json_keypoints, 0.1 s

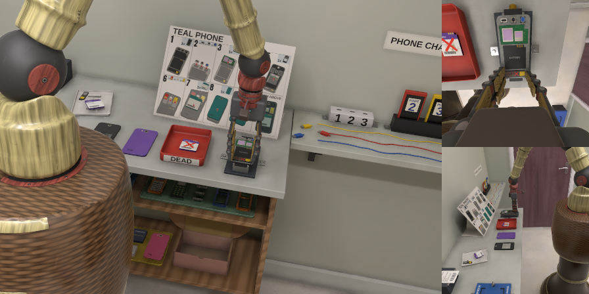R 501 -349 63, 1 -1 -100, 4 -100 1, 50. Base. Camera -696 -459 831, 84 12 -53, 20 -98 9
{"arm": {"points": [499.9, -347.9, 183.2, 499.8, -313.6, 63.0, 502.4, -383.6, 63.5]}, "base": [0.0, 0.0, 0.000]}

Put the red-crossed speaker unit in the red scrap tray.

{"arm": {"points": [499.6, -348.4, 194.7, 499.5, -314.3, 74.5, 502.0, -383.6, 74.8]}, "base": [0.2, 0.0, 0.000]}
